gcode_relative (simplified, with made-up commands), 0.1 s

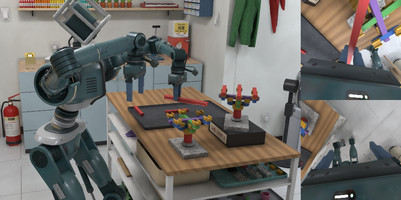R 378 -175 1143, 0 0 -100, 0 -100 0, 110. L 440 229 1025, 0 0 -100, -20 -98 0, 17. Base. Camera 885 -1493 1551, -31 91 -29, 95 33 2

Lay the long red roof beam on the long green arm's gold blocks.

T2 G91 G1 X4.8 Y-5.7 Z-0.5 A0.1 B0.3 C-4.2 S14.0
